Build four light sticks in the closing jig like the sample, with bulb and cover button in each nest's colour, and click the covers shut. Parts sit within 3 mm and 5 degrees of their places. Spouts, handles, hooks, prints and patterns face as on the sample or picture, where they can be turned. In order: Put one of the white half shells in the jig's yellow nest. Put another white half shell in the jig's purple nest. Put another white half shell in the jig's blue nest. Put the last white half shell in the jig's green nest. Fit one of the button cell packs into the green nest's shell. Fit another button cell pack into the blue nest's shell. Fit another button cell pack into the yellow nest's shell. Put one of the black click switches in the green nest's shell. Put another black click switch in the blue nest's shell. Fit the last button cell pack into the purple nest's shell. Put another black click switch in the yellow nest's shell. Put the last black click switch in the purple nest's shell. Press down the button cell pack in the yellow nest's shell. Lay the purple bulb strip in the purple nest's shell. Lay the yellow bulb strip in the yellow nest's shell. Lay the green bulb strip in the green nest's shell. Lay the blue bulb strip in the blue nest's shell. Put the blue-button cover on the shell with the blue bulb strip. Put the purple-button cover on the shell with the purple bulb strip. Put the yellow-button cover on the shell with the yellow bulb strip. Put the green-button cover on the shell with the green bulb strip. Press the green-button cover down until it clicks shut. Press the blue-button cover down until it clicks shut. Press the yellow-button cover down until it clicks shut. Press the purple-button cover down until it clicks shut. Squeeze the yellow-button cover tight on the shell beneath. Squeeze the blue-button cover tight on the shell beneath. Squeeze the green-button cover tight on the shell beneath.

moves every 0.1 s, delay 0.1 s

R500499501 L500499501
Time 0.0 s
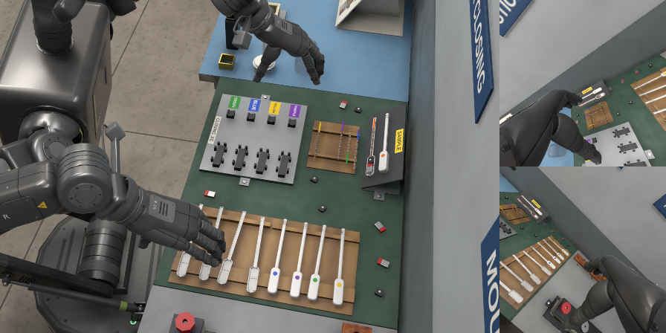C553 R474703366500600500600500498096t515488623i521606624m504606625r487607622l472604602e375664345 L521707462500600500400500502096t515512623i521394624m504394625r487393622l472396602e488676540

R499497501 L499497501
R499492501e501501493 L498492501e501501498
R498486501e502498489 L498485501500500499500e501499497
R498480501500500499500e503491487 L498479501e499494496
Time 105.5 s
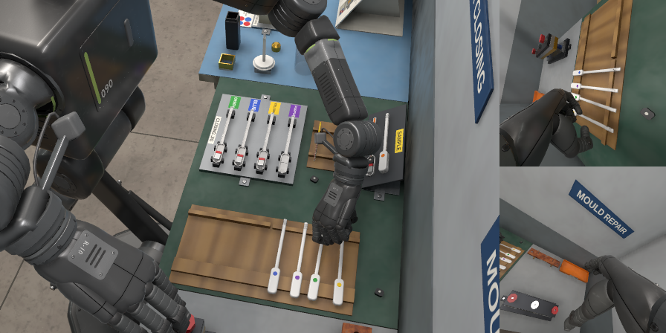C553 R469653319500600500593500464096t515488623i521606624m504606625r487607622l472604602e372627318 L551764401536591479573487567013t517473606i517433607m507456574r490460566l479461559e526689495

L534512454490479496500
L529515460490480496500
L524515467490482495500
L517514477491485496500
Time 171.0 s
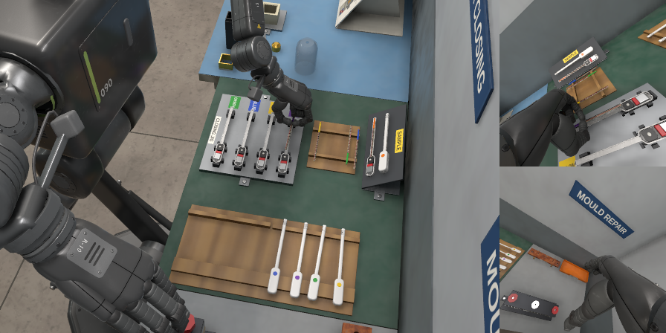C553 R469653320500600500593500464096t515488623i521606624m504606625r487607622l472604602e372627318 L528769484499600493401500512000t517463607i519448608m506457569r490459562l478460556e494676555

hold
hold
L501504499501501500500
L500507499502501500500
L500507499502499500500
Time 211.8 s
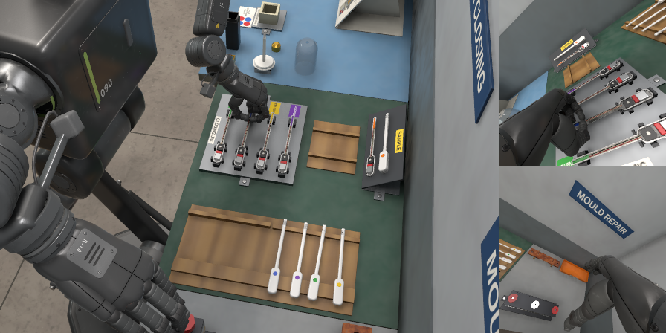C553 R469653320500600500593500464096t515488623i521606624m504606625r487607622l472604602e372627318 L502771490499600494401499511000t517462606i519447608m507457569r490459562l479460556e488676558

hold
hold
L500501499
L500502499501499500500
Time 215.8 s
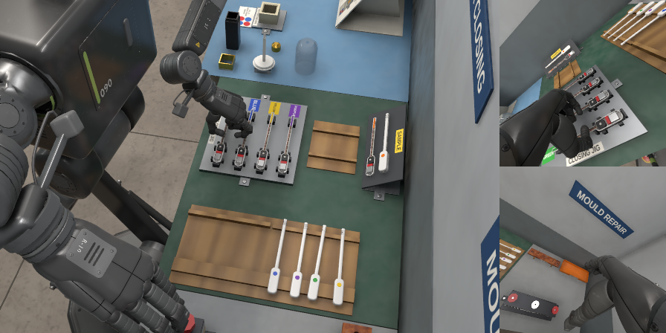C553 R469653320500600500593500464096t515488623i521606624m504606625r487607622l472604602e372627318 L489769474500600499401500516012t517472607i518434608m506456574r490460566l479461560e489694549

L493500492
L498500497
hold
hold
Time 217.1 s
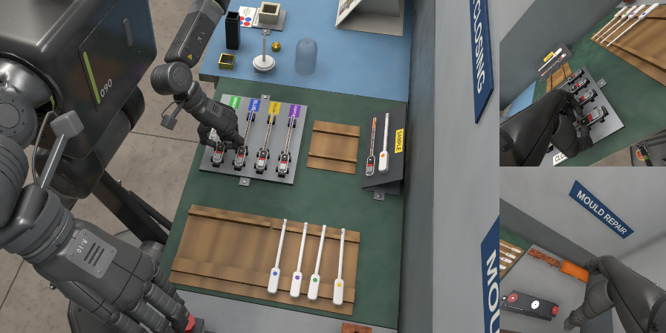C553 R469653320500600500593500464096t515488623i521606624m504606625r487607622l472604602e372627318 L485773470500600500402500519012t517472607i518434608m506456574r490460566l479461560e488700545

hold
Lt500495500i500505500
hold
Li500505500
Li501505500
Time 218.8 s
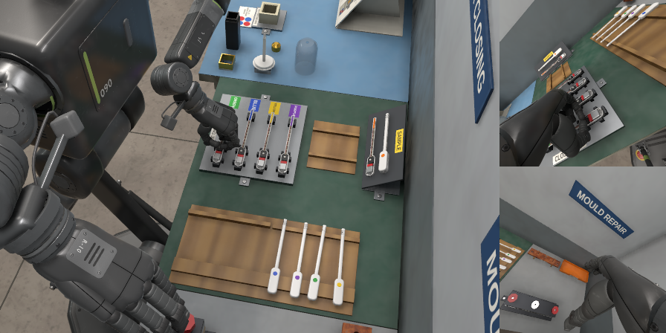C553 R469653320500600500593500464096t515488623i521606624m504606625r487607622l472604602e372627318 L485773470500600500402500519000t518463605i519448607m506456572r490460564l479461558e488700545

Li500504498m500500497r500500497
Lt500497499i500503499m500500497
Lm500500497r500500497l501499498
Lt500498499i500502499l500500498
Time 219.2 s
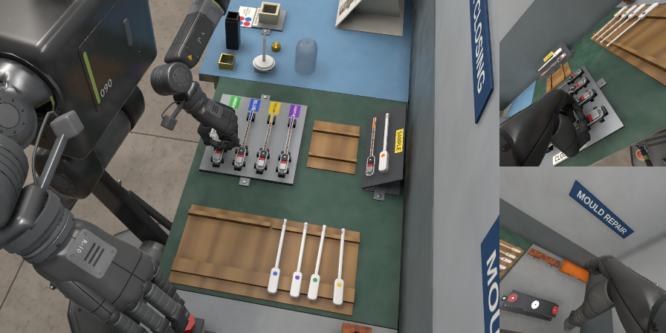C553 R469653320500600500593500464096t515488623i521606624m504606625r487607622l472604602e372627318 L485773470500600500402500519000t518463606i519448608m506456570r491460563l479461557e488700545

Lt500499499i500501499m500500501r500499500l500501500
Lt500501500i500499500r500500502l500501501
Lt500502500i500498500
Lt500503500i500497500
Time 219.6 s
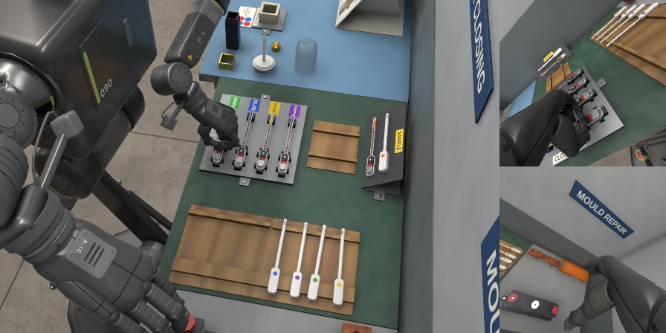C553 R469653320500600500593500464096t515488623i521606624m504606625r487607622l472604602e372627318 L485773470500600500402500519000t518463606i519448607m506456570r491459562l479461556e488700545

Lt500503500i499497500
Lt500506500i499493500m500500501l500500501
Lt500507500i499490500m500500502r500500502l500500502
Lt500505501i499491500
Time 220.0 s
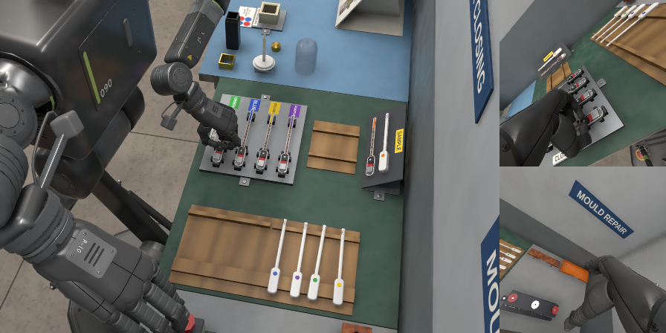C553 R469653320500600500593500464096t515488623i521606624m504606625r487607622l472604602e372627318 L485773470500600500402500519002t518467606i519444607m506456571r491460563l479461557e488700545

Lt500501501m500500502l500500502
Lr499500501
hold
L501498500m500500501
L501495500r500500501
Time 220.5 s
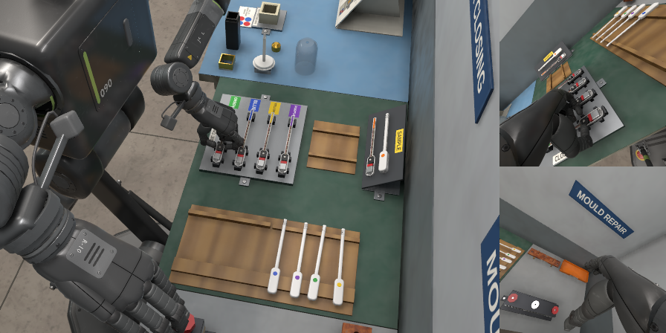C553 R469653320500600500593500464096t515488623i521606624m504606625r487607622l472604602e372627318 L485773470500600500402500519010t518471606i518435607m506456573r490460565l478461559e488700545

L501492501
L501491501
L503491500
L510489498
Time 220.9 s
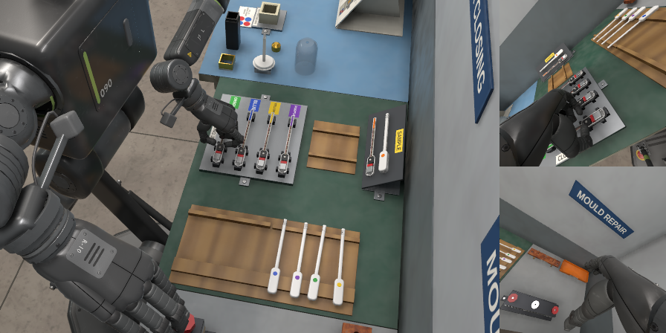C553 R469653320500600500593500464096t515488623i521606624m504606625r487607622l472604602e372627318 L485770470500600500402500519010t518471606i518435607m506456574r490460566l478461559e488699546

L518488496
L526491495e513490500
L530496495e515490499
L528500495
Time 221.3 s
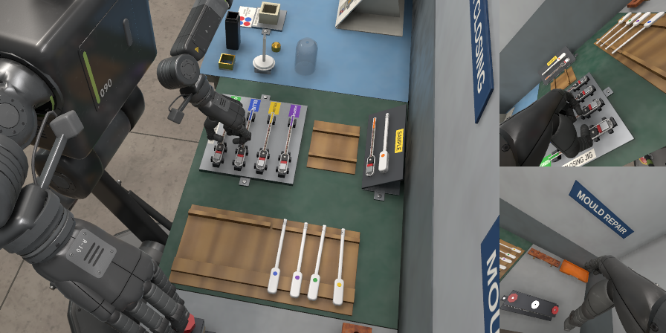C553 R469653320500600500593500464096t515488623i521606624m504606625r487607622l472604602e372627318 L491766469500600500402500519010t518471606i518435607m506456574r490460566l478461559e490697546

L522502496
L514501497
L507501499
hold
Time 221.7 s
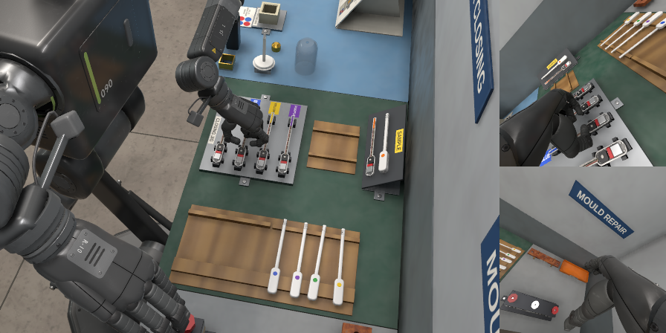C553 R469653320500600500593500464096t515488623i521606624m504606625r487607622l472604602e372627318 L499767467500600500402500519010t518471606i518435607m506456574r490460566l478461559e494695545

hold
hold
L501498500
L501496500
L501491500
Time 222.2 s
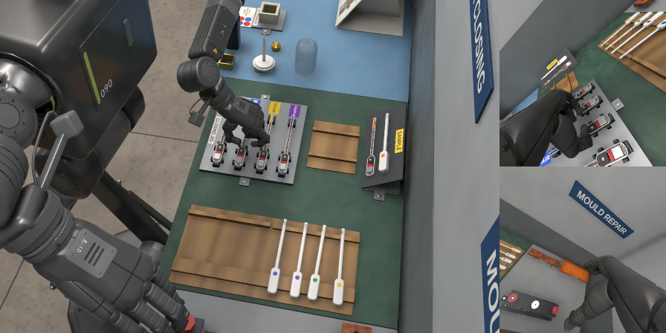C553 R469653320500600500593500464096t515488623i521606624m504606625r487607622l472604602e372627318 L500766467500600500402500519010t518471606i518435607m506456574r490460566l478461559e494695545

L501488500
L501489500
L502494500
L501497500
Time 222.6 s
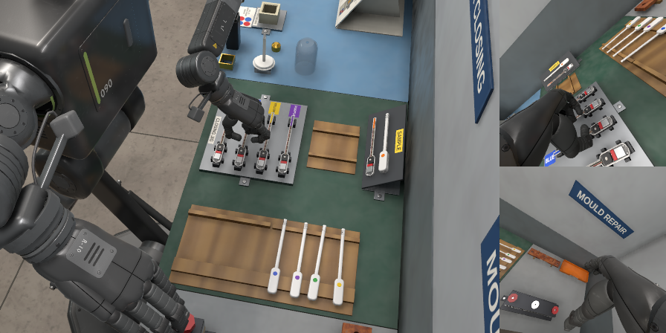C553 R469653320500600500593500464096t515488623i521606624m504606625r487607622l472604602e372627318 L500763467500600500402500519010t518471606i518435607m506456574r490460566l478461559e494693546

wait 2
L501500501
hold
Lt500501501i500499502m500500501
Lt500507509i499491511m499499512
Lt501522517i500476518m498490532
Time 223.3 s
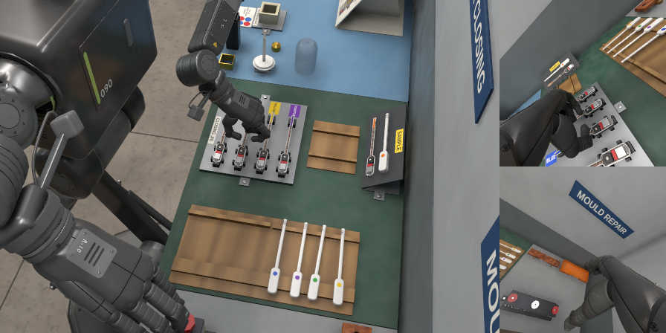C553 R469653320500600500593500464096t515488623i521606624m504606625r487607622l472604602e372627318 L500762467500600500402500519011t518471607i518435608m506456574r490460566l478461559e494693546

Lt501534516i503466514m499461547
Lt499533507i506471505m501441537
Lt497520500i506485499m502452519
Lt497509498i504495499m502471503
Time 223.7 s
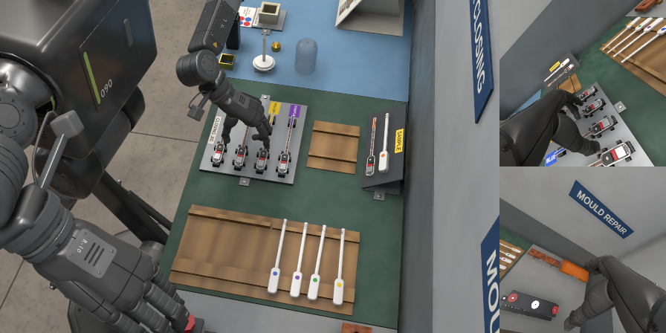C553 R469653320500600500593500464096t515488623i521606624m504606625r487607622l472604602e372627318 L500762467500600500402500519077t518503625i520399626m505423623r490460566l478461559e494693546

Lm500490499
Lm500495499
L501500499t500495501i500505500m500505499
L502499497t500489502i500511501m500511500
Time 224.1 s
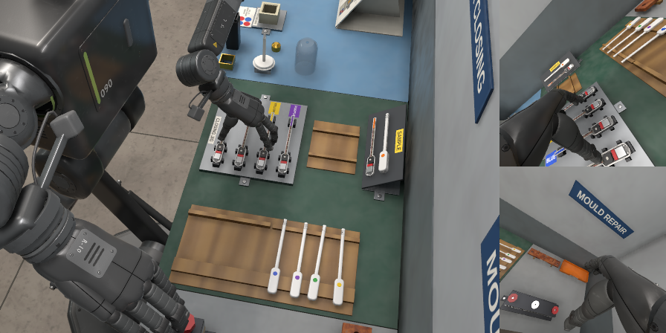C553 R469653320500600500593500464096t515488623i521606624m504606625r487607622l472604602e372627318 L500762467500600500402500519096t515512623i524396625m506394626r490460566l478461559e494693546

L503499491t500488501i500510500m500512500
L506499482t500488500m500512500
L508500473t500490500i500506499m500512500
L509499467t499489500i500510500m500512500e512521471
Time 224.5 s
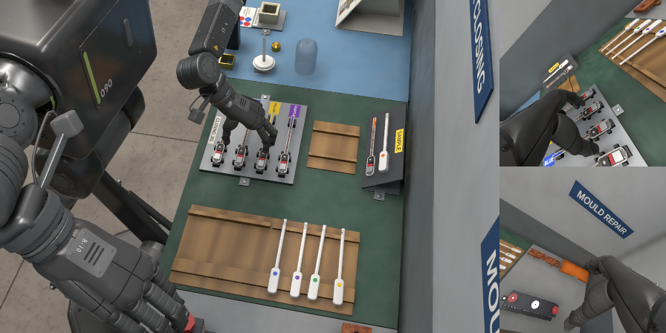C553 R469653320500600500593500464096t515488623i521606624m504606625r487607622l472604602e372627318 L501762464500600500402500519077t516499625i523408626m506407625r490460566l478461559e495696543

L509500465t500488500i500511500m500512500e513521468
L509499464499500499500t500490500i500511500m500512500e512520467
L509500464t500491500i500511500m500512500
L510499464t500491500i500512500m500512500
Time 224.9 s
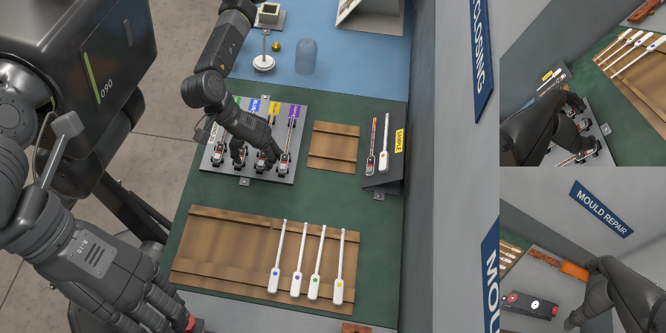C553 R469653320500600500593500464096t515488623i521606624m504606625r487607622l472604602e372627318 L504762450501600500402501519050t515486625i523420626m506423625r490460566l478461559e500704531

L510499464t500490500i500513500m500512500
L510499464t500490500i500512500m500505500
L509500465500501499500t500490500i500507500m500505500
L509500464t500497499i500503499m500503499e507508465
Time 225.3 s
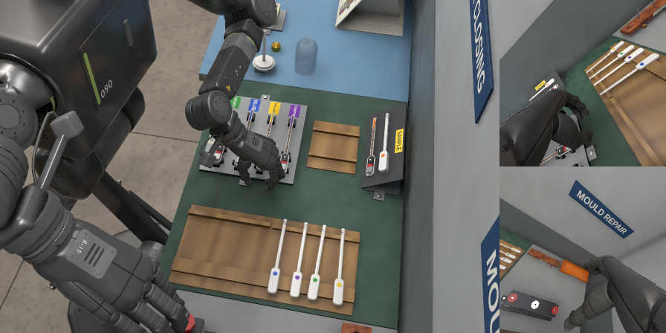C553 R469653320500600500593500464096t515488623i521606624m504606625r487607622l472604602e372627318 L507762435501600500402501519024t515475625i523435626m506436626r490460566l478461559e503711517

L510500464t500494498i500504498m500506498r500500497l501499498e507506464
L510500464t500500499i500501500m500501500r501500500l501500500e506505465
L510501465499500499500t500496499i500502500m500501500r500500499e503506466
L509502465t500494499i500502500m500501500r500499498l500500498e501505466
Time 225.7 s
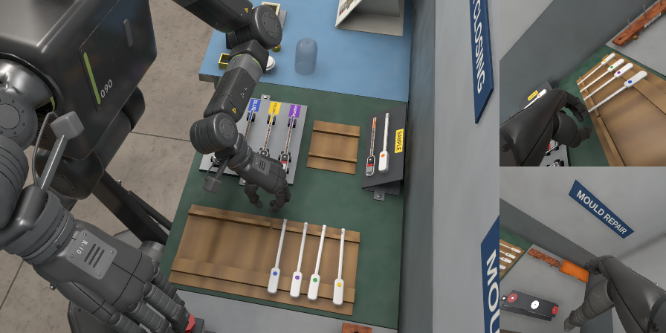C553 R469653320500600500593500464096t515488623i521606624m504606625r487607622l472604602e372627318 L511762421502600500402502520013t515468623i523440625m506441624r490460565l479461558e505714503

L509505466r500500497e500504467
L508507467t500504501i500498500m500499500r500500501l500500501e499503468
L507509471t500504502m500497501l500500502e498502471
L506508476500500499500
